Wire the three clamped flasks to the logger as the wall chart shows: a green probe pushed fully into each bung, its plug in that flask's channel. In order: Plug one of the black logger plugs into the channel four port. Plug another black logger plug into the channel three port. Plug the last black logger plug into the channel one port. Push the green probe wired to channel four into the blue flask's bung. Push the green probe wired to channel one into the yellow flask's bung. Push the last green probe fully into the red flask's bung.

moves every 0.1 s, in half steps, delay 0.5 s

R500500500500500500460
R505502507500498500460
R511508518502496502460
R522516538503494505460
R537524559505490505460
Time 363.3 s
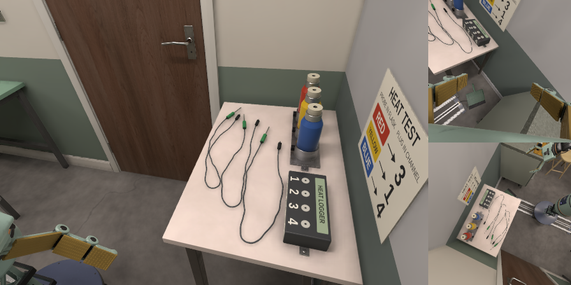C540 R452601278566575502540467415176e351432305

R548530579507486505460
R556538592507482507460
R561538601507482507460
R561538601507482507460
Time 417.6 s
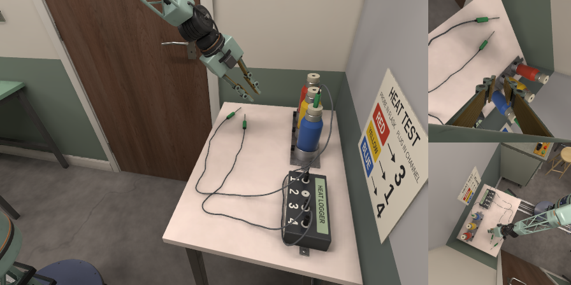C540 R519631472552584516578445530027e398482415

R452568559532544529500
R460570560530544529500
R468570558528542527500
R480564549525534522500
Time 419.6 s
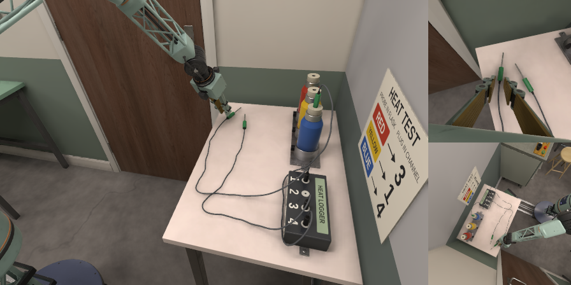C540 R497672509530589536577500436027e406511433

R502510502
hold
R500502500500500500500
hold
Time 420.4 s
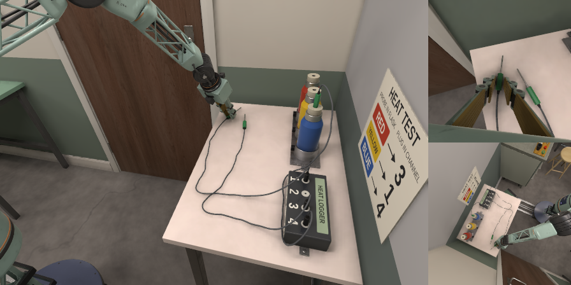C540 R501680513530588536577500436026e408520435

R500500500500500500481
hold
hold
hold
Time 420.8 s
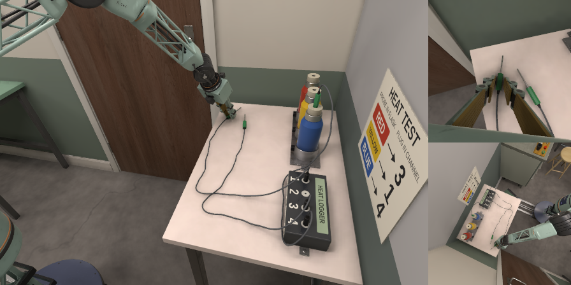C540 R501680514530588536577500436025e409521435

R502490500500500498500
R502478500499496496500
R505454497495488493500
R509436493490480488500
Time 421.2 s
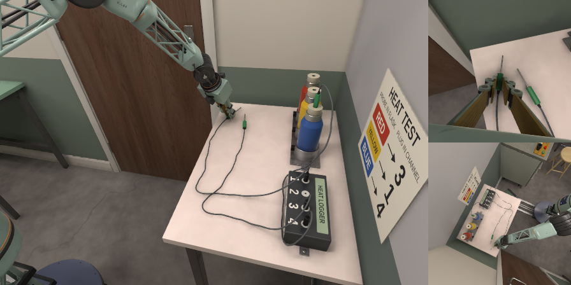C540 R501680513530588536577500436016e409521435

R514418488483468481500
R520408487478460474500
R527404480474458472500
R534404477473456469500
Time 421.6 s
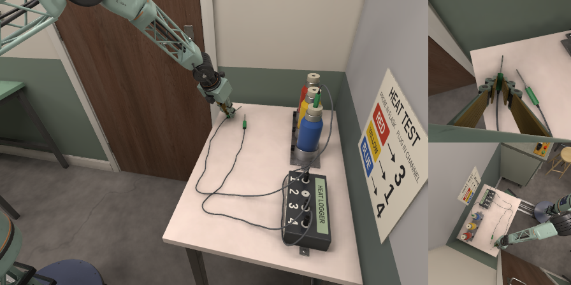C540 R502675513532588536579496439016e407516435

R543406472473456469500
R547408469470456471500
R554414466468458473500
R559418463464460470500
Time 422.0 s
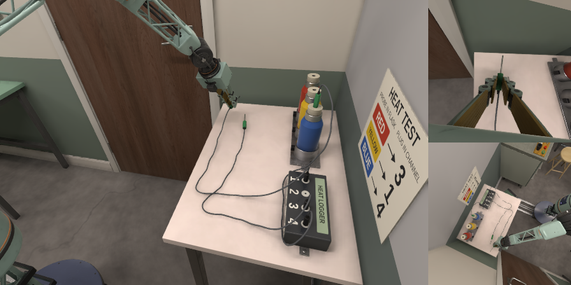C540 R505658511537587534589477462016e403503431

R565420460462462470500
R568422456460464471500
R572428455458468471500
R576434455456470471500
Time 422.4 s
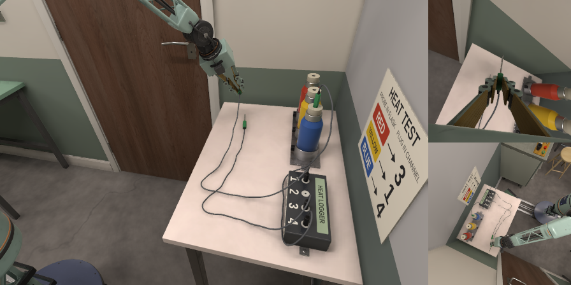C540 R517635504546584529587450506016e400493426

R578438456452472472500
R580442454450474472500
R585450453448478471500
R585456453448482471500
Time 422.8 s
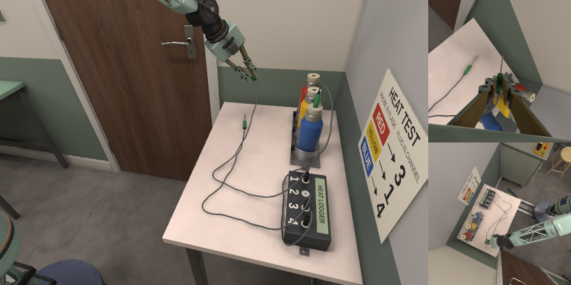C540 R529620496554581521570442542016e399489422

R588464453446486473500
R588470453444490473500
R586484457448494471500
R577494464454496472500
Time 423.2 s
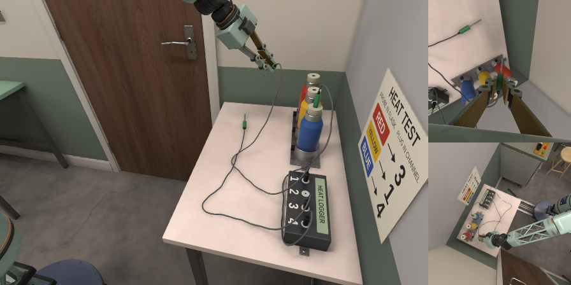C540 R548605484567574505543455578016e401492422

R561502473465498478500
R546510481477500482500
R528512488488500488500
R517510497495500493500
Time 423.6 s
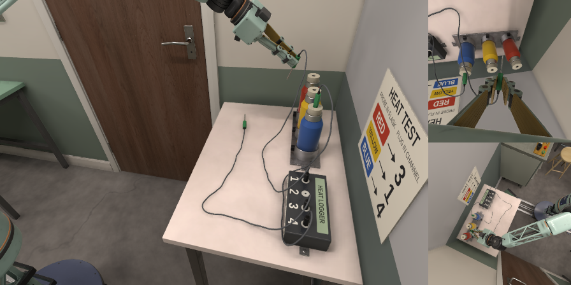C540 R565598475577563488530481593016e408506426

hold
hold
hold
R500506498498500500500
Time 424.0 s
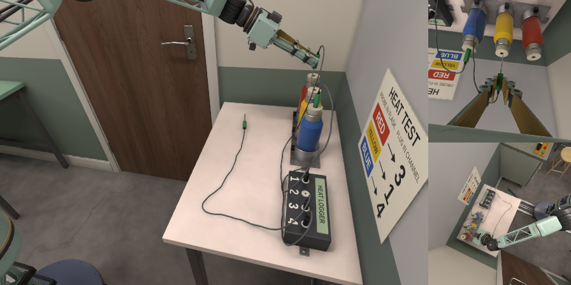C540 R577598470584549477527499596016e412519429

R500512498
R500518498
R500522500
R500528500
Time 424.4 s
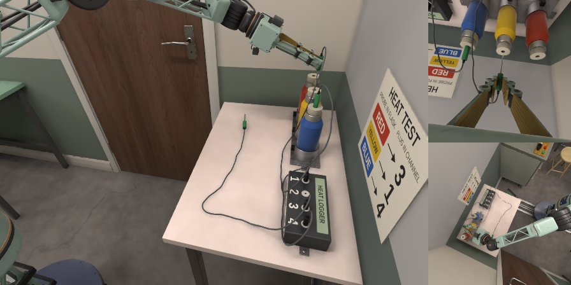C540 R578599469585547476527500596016e413520429

R500534500
R500540500
R502546502
R500550500
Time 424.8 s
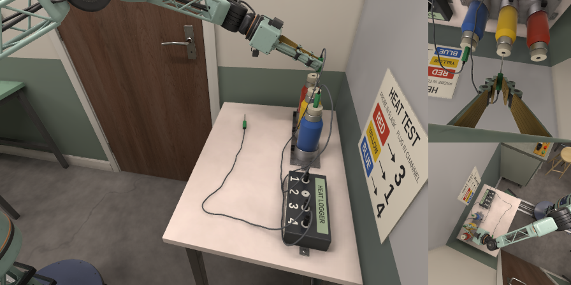C540 R578602469585546476527500596016e413522430

R500556500
R500562500501500506500
R502572498502500511500
R502568498502500512500
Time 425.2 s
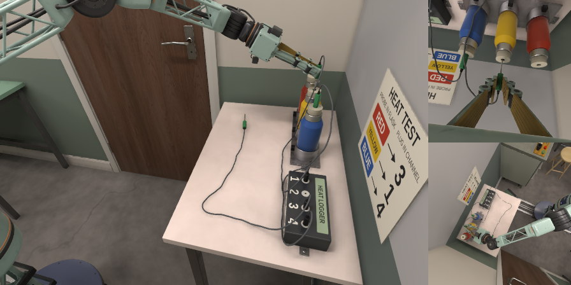C540 R579610469585547476527500596016e414527430

R502560498502498512500
R502556498
R500554498
R500556498
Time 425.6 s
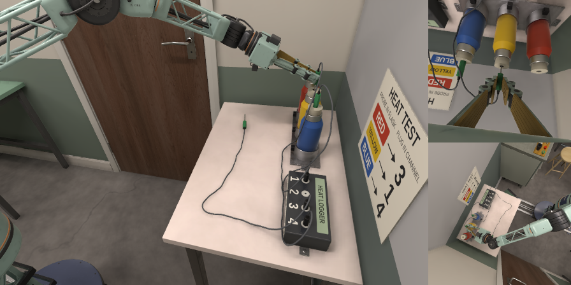C540 R579616469586545476527500596016e416532431

R500554498
R500540498501500508500
R498524498
R498514498501500506500
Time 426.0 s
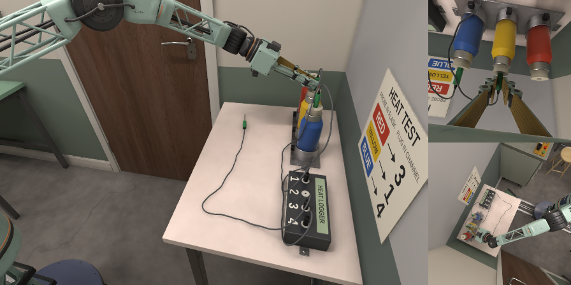C540 R579620469585546476526500596016e416534431

R498506498
hold
hold
R500504500500500500500
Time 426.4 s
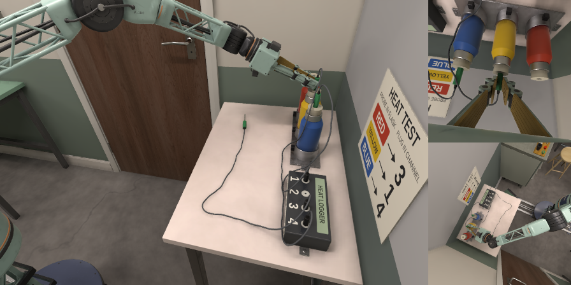C540 R579620469585546476527500596016e416534431

hold
hold
R500504498499502504510
R500504498500500500500
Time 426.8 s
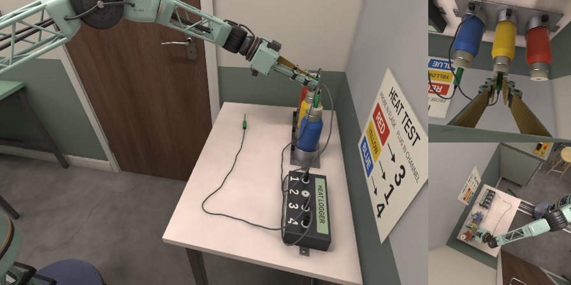C540 R579620469584548476527500596016e416533431

hold
hold
R500502500
hold
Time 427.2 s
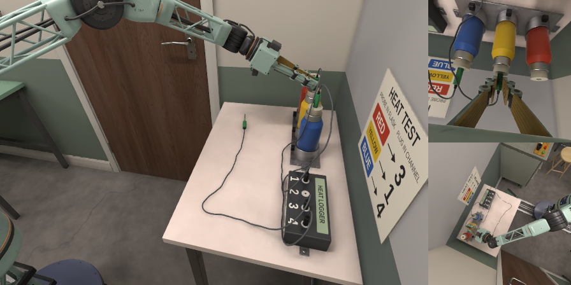C540 R579620469584548476527501596016e416533431

R498500502
R493494503500500502500
R483490503499498504500
R465484506505498507500
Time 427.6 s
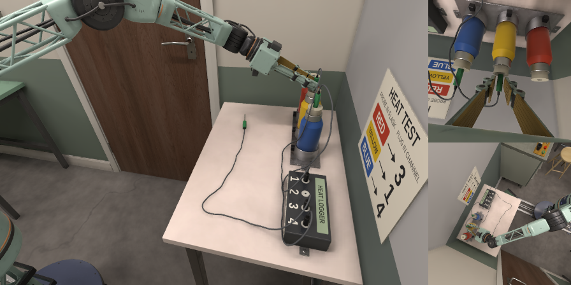C540 R579621469585547476527500596026e416533431

R448482508512500512500
R434484510525502522500
R423494510538504528500
R418506505548508532500
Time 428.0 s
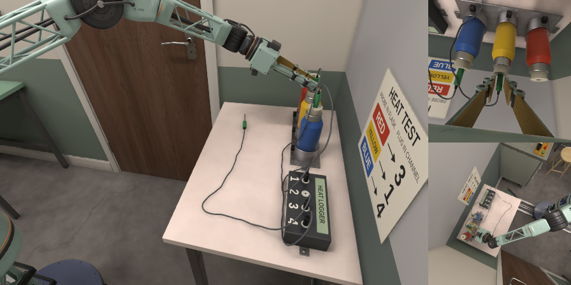C540 R576620470584549477526501597026e415530431

R418520503551514535500
R423536502553518535500
R425546502553524535500
R427552500549528534500
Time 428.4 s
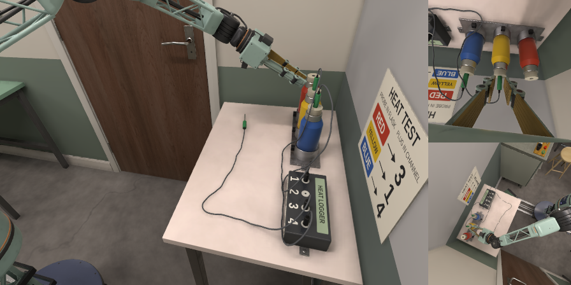C540 R563617472578561486528487595026e409511427

R431558501545532534500
R435566500543536535500
R441570501539536537500
R447572504536536540500
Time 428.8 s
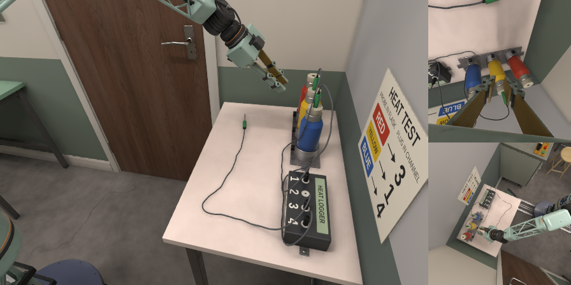C540 R544625473561579505549458577026e406496419

R448574506534538542500
R454572509533536544500
R460572512533534544500
R469572515533532544500
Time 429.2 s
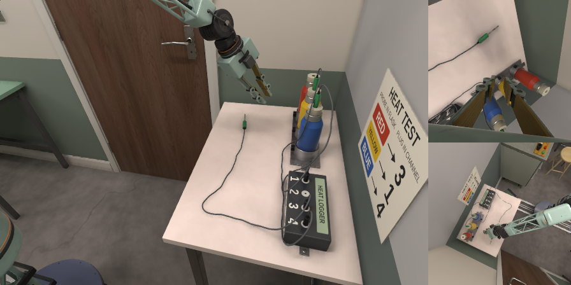C540 R532637473547587515573452549027e408495414

R474568520534528542500
R482560521533522536500
R489550520528516529500
R493536517519510519500
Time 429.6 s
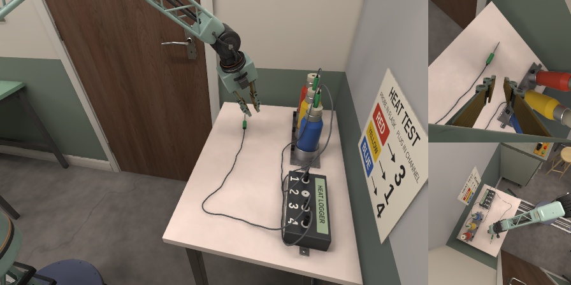C540 R521655475523593528596473511026e415504411

R498522510511504510500
R499508504
hold
R500502502502500500500
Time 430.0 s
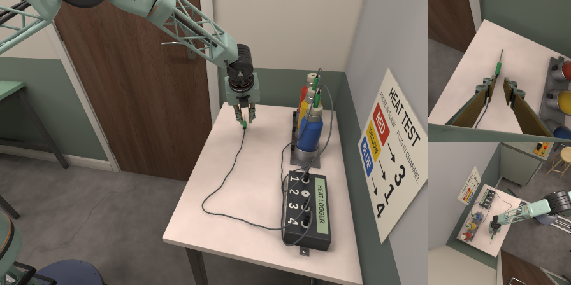C540 R517666479508590542600495493026e424518406

hold
hold
R501502508
R501506516
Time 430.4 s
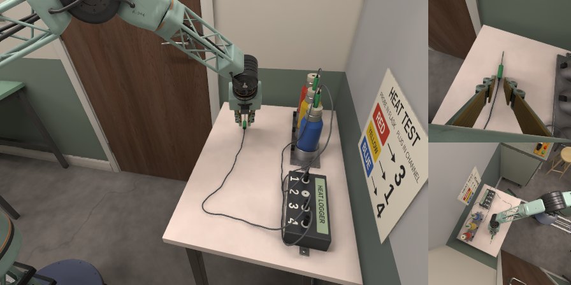C540 R517669480504589546600500491026e426523405

R501516529500502498500
R503522535500504498500
R504530537
R505534533500502500500
